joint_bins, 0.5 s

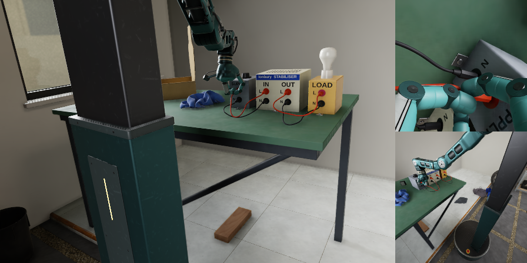R joints -23 43 48 3 -104 17, 600 207 75, 45 4 -89, 89 10 45, 0, tips 0 8 126, 8 4 140, -8 4 140. Torso joints 813. Base. Camera -435 -523 305, 70 65 -30, 66 -74 -8

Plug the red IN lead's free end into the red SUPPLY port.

127 120 147 128 117 129 36 128 129 128 128 127 127 128 128 128 128 128 128 128
